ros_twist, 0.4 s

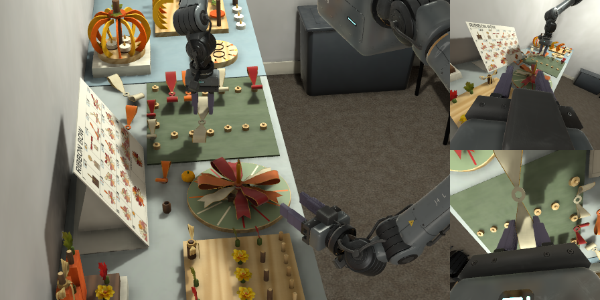R 338 -316 111, 1 -1 -100, 93 -38 1, 34. L 317 283 221, 33 -95 -1, -95 -33 -1, 49. Base. Camera 838 1339 1255, -26 -76 -60, -94 34 -2

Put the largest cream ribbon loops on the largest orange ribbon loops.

right_twist: {linear: {x: -0.044, y: 0.241, z: 0.066}, angular: {x: 0.01, y: 0.00, z: -0.42}}
right_gripper: {position: 0.030}
left_twist: {linear: {x: 0.000, y: 0.000, z: 0.000}, angular: {x: 0.00, y: 0.00, z: 0.00}}
left_gripper: {position: 0.049}
cmd_vel: {linear: {x: 0.000, y: 0.000}, angular: {z: 0.000}}
